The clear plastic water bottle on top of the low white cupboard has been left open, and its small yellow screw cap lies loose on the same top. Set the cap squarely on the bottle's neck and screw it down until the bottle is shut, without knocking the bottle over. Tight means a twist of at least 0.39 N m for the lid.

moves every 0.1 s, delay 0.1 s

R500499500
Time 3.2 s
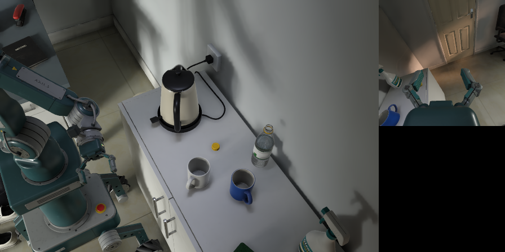C553 R438701360533513407407523470070

B500496500
B501485500
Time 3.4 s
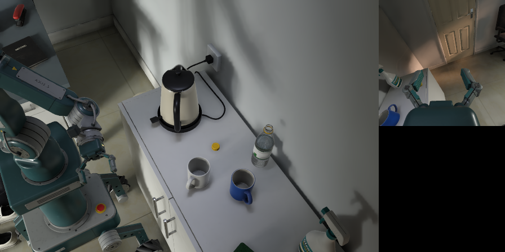C553 R438701360533513407407523470070

B502470500
B504456500
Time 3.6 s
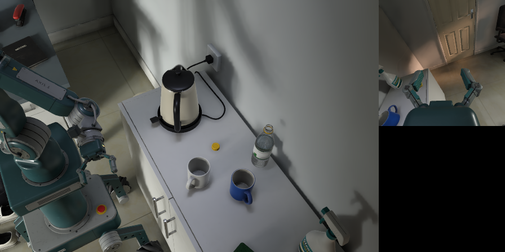C553 R440700358534513407408523470070

B504445500
B505440499
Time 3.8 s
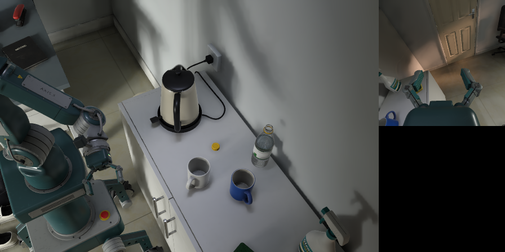C553 R446701349534513407408523470070

B504440499
B504444500
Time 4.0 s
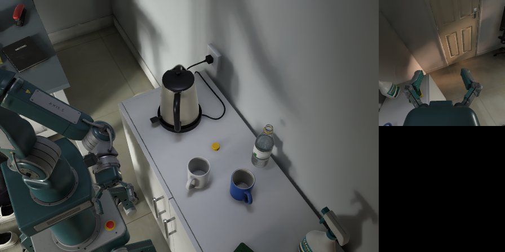C553 R454701336533514407407523470070

B504451500
B503462500
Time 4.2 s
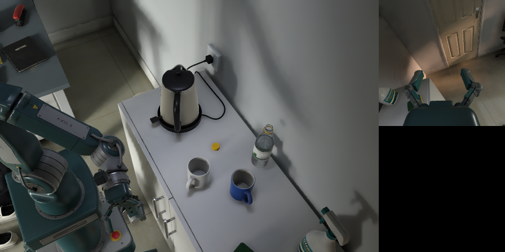C553 R461701326533514407407523470070

B502475500
B501489500
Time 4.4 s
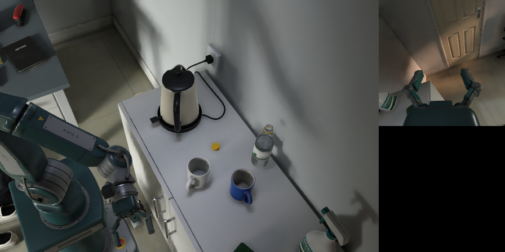C553 R466701319533514407407523470070

hold
hold
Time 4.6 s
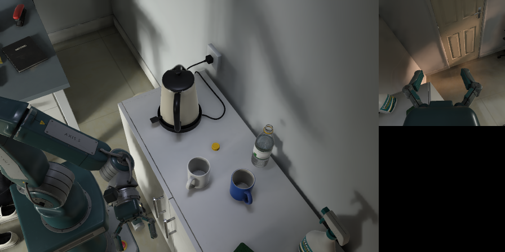C553 R466701318533513407407523470070

hold
hold
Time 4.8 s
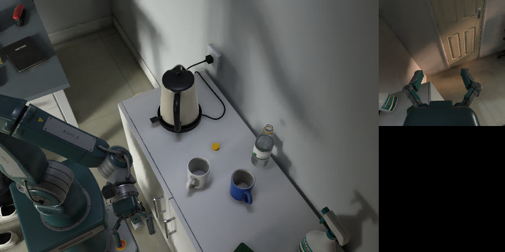C553 R465701320533513407407523470070

R501500497
hold
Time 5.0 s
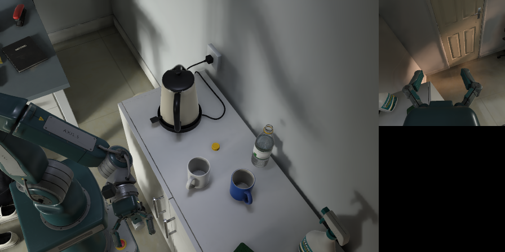C553 R465701320533513407407523470070

hold
hold
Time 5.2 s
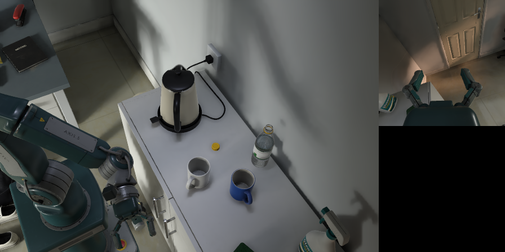C553 R466701319533513407407523470070

hold
R507500518501494504500
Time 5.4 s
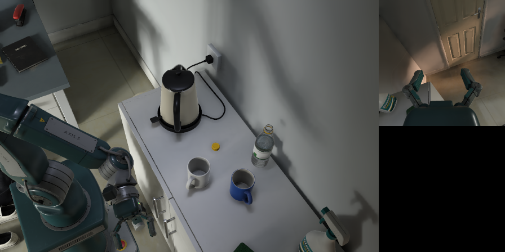C553 R466701319533513407407523470070

R515501537502488507497
R518502546503486509500
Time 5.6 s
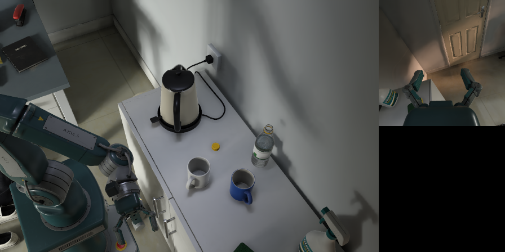C553 R468701324538515409408520465070

R519503548503485510496
R520502550503484510500
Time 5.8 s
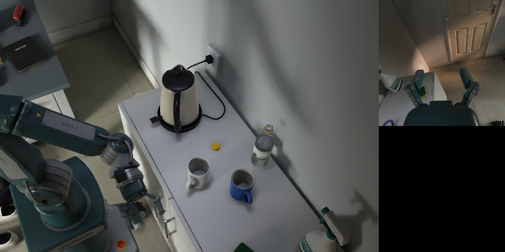C553 R472702335546520414411515456066

R520502551503483510500
R520503551503483511500
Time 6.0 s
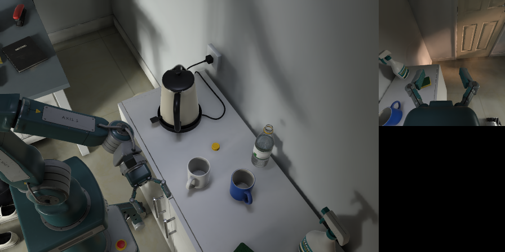C553 R476702346554525420416509446065

R520503550503484511497
R520503550503484510500
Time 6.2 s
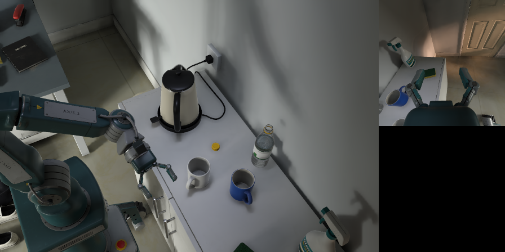C553 R480703357561531427423504437064

R520502551503483510500
R520502551503483511500
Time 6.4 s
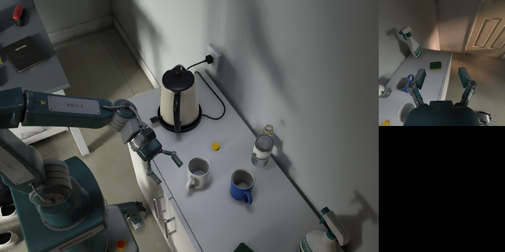C553 R484704368567537435431500428062

R520503551503483511497
R520503551503484510500
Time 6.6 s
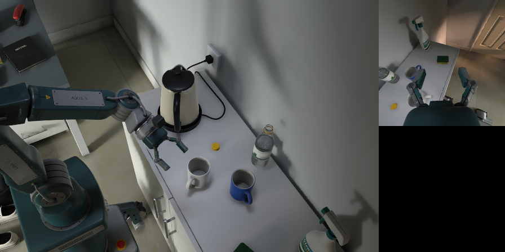C553 R488705379571544445440496420061

R520503551503484510500
R520503551503483510500
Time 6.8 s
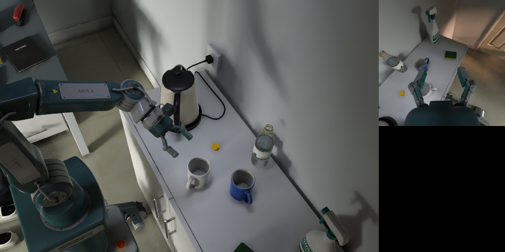C553 R492705390573550454450493414059

R519502550503483510496
R519502550503484510500
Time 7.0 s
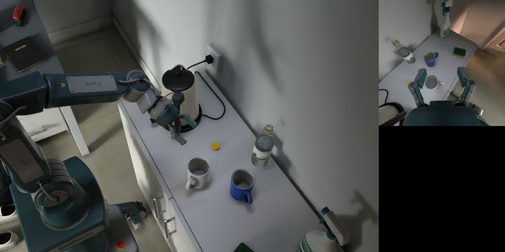C553 R496706401574556464461491408057

R519503550504484511500
R517505546504483511500
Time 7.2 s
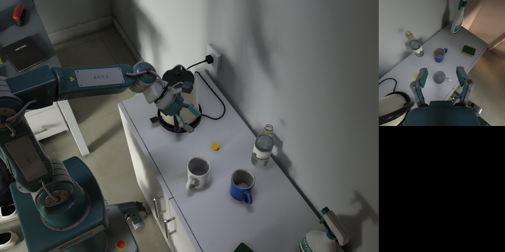C553 R499707412573563473473490404055

R515507540503483510497
R513510534503483510500
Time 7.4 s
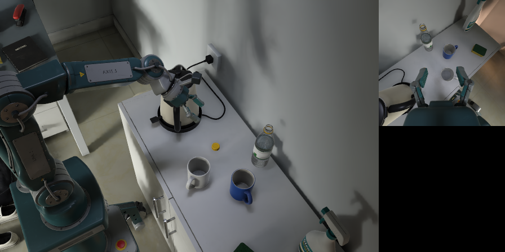C553 R503709421570569483485491401054

R512515530503484510500
R512524529503487508500
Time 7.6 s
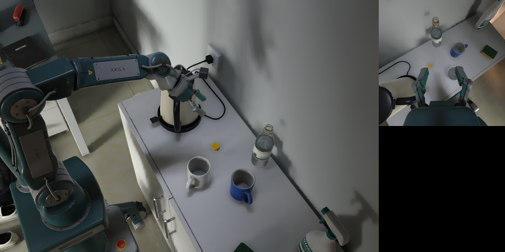C553 R505711429566574493498492400052

R512534528502491506500
R510543523502493504500
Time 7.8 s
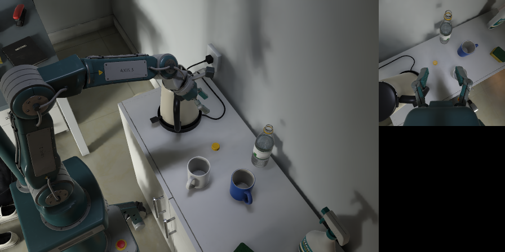C553 R508717435563578499507494400052

R508549515502493504497
R505553507502493504500
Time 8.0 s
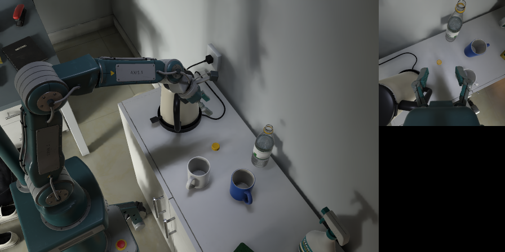C553 R510728440560580503512495401052

R503554502501494504500
R502554500501495503500
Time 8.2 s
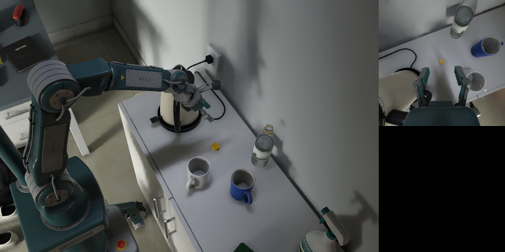C553 R511740442557582507517496402049

R502554500502495503500
R501553500502494504500
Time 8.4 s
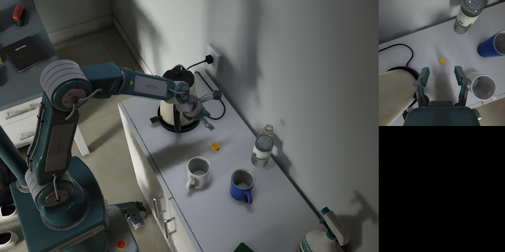C553 R512755442554583510522498402049

R501550500501494504500
R501540499501495503500
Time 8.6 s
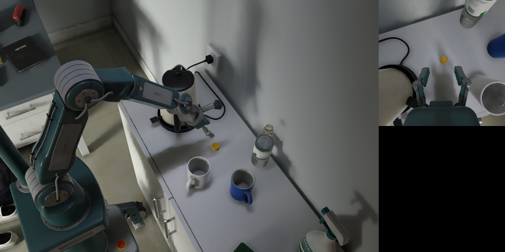C553 R512763442552585512525499403049

R501527499
R500513499
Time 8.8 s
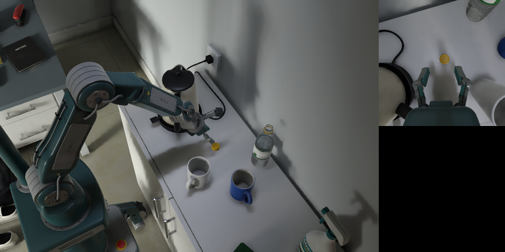C553 R513772442550586515528500404049

R500504499500499500500
hold
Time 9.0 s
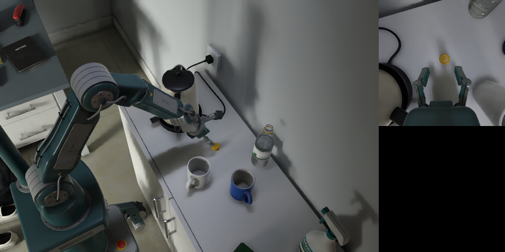C553 R513774442550586515529500404049

R500499499
R499499499
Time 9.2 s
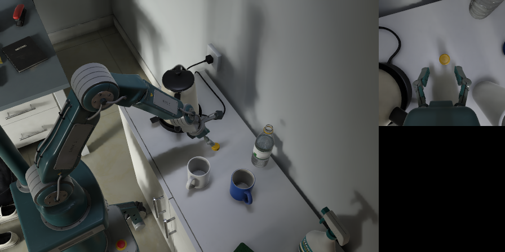C553 R513774442549586515529500404049

hold
hold
